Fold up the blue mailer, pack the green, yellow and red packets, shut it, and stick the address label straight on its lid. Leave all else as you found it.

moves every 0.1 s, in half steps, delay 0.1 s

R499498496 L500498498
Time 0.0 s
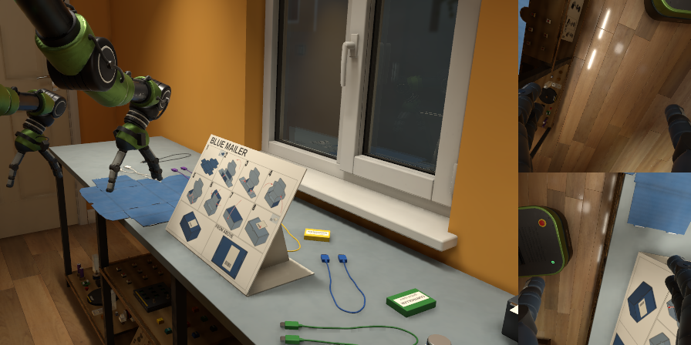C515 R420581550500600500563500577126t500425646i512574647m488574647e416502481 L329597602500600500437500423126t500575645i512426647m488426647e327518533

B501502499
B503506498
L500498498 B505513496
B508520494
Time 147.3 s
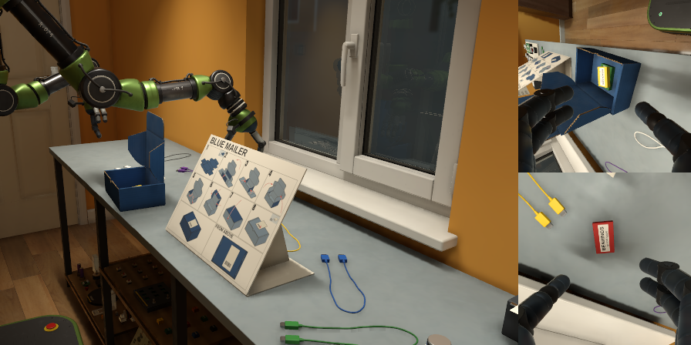C515 R491580609507598518406500534075t500454645i512545647m488546647e395524563 L359571670542564436465577554066t500542645i512459647m488459646e290542630

R498566500e504554502 L500568500e500556500
R498564500e504554502 L498564500e500558500
R498558500e502556502 L498556498e500558500
R498554498e502556500 L498554498e500558502
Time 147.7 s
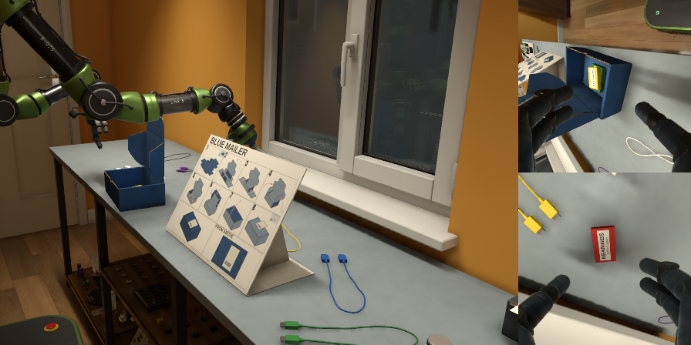C515 R491590609506598518406500534075t500454645i512545647m488546647e395532563 L359581670542564436465577554066t500542645i512459647m488459646e290551630

R498546498e502556500 L498548498e502558502
R498534498e502548500 L498536500e504550504
L500518500
hold
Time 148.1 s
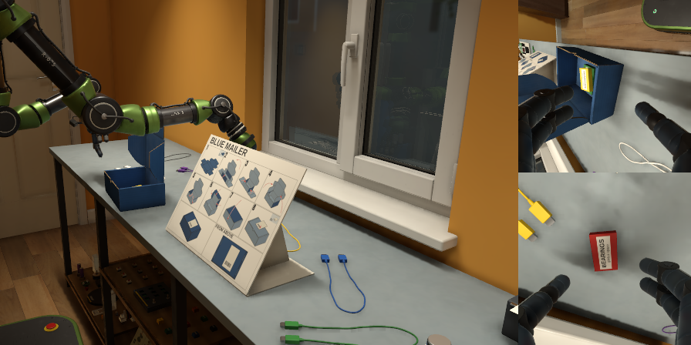C515 R491596609507598518406500534075t500454645i512545647m488546647e395540563 L359587670542564436465577554066t500542645i512459647m488459646e290559630

hold
L498500498
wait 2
R500504500t500501500i500499500m500499500
R502532506t500502500
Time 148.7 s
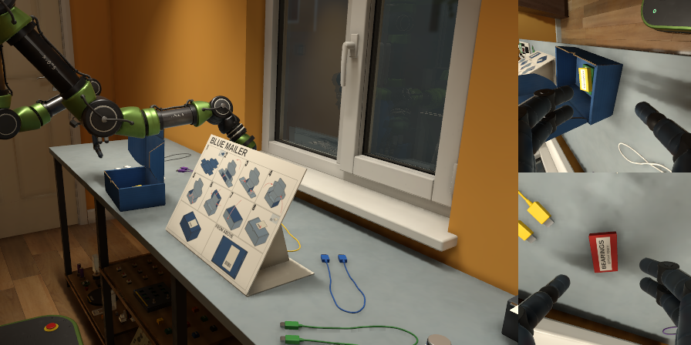C515 R491597609507598518406500534074t500454645i512545647m488545647e395541563 L359588670542564436465577554066t500542645i512459647m488459646e290560630

R504566510t500508500i500495500m500494500
R505596516t500502500i500499500m500498500
R507606518t500507500i500494500m500494500
R505590514t500501500i500497500m500497500
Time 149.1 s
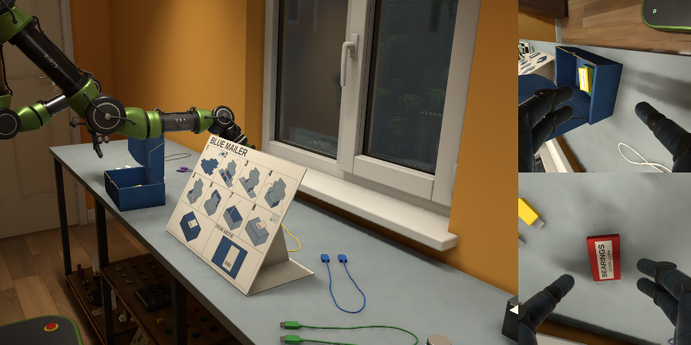C515 R492609612506598518406500534067t500458645i512542647m488542647e398538566 L359588670542564436465577554066t500542645i512459647m488459646e290560630

R502564510t500505500m500497500
R498536506t500499500
Rt500499500
hold
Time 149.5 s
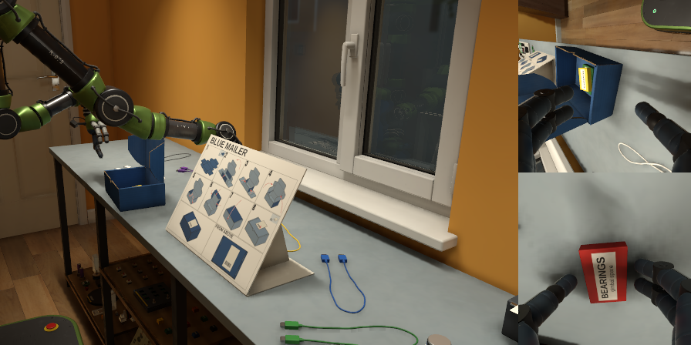C515 R493617613506598518406500534062t500460645i512540647m488539647e401534568 L359588670542564436465577554066t500542645i512459647m488459646e290560630

Rt500502500i500497500m500497500
Rt500505500
Rt500510499i500493500m500493500
Rt500516497i500488498m500489498
